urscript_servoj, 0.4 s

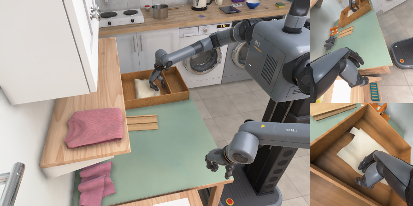R joints 7 60 -20 94 55 -67 16, 499 -444 850, -37 -1 -93, 93 2 -37, 24, tips 17 26 123, 25 67 125, 6 67 125, -14 67 121. L joints 12 104 -34 135 96 -41 -27, 393 296 962, -10 19 -98, -43 88 21, 43, tips 17 -17 124, 26 -77 125, 6 -76 125, -13 -40 67. Torso joints 736. Base. Camera 681 720 1699, -9 -76 -64, -99 16 -5
servoj([0.1259, 1.0486, -0.3516, 1.6377, 0.9630, -1.1657, 0.2720]) # right
rq_move(192) # right
set_thumb([0.017, 0.026, 0.123]) # right
set_index([0.025, 0.067, 0.125]) # right
set_middle([0.006, 0.067, 0.125]) # right
set_ring([-0.014, 0.067, 0.121]) # right
servoj([0.2013, 1.8094, -0.5961, 2.3609, 1.6755, -0.7211, -0.4676]) # left
rq_move(141) # left
set_thumb([0.017, -0.017, 0.124]) # left
set_index([0.026, -0.077, 0.125]) # left
set_middle([0.006, -0.076, 0.125]) # left
set_ring([-0.013, -0.040, 0.067]) # left
set_torso([0.736])
set_base([0.000, 0.000, 0.0000])

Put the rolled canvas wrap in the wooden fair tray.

servoj([0.1199, 1.0633, -0.3552, 1.6476, 0.9912, -1.2164, 0.2707]) # right
rq_move(189) # right
set_index([0.025, 0.069, 0.125]) # right
set_ring([-0.015, 0.068, 0.121]) # right
servoj([0.2022, 1.8085, -0.5959, 2.3612, 1.6743, -0.7227, -0.4658]) # left
rq_move(142) # left
set_base([0.000, 0.000, 0.0003])
